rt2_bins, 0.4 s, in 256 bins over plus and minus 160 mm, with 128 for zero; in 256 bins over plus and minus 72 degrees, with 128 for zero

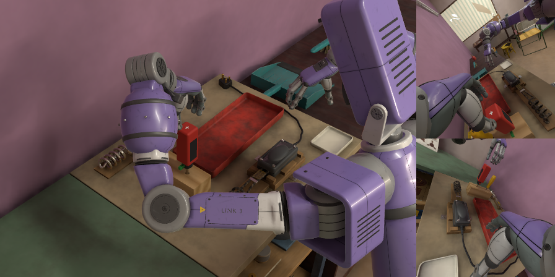R 461 -213 984, 0 1 -100, 48 88 1, 96, tips 15 -12 123, 21 106 124, 4 106 125, -13 107 122. L 495 210 1112, 2 -7 -100, -21 98 -7, 52, tips 15 -13 124, 21 -80 125, 4 -80 125, -12 -81 122. Base. Camera -335 856 1926, 58 -50 -64, -64 -77 2

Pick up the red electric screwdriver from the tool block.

0 128 128 128 128 128 128 0 128 128 128 128 128 128 128 128 128 128 128 128 130 129 93 128 129 131 116 128 128 128 128 128 128 128 128 128 128 128 128 128 128 128
